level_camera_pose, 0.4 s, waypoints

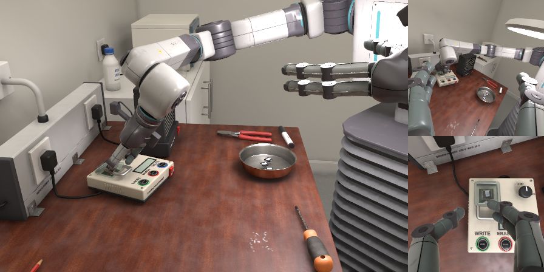R -200 420 763, -52 82 22, 35 -2 94, 40, tips 0 -27 145, 12 26 147, -12 35 149. L 180 125 514, -47 7 88, 86 -20 48, 126, tips 0 75 145, 12 -74 147, -12 -74 147. Camera 508, 0 42 91, 100 1 0
R450605441448582522535498594040t500500500i500500500m500500500 L545531379453507588586480548126t500500500i500500500m500500500

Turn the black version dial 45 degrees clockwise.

R449604459484599504501497600035m500490498
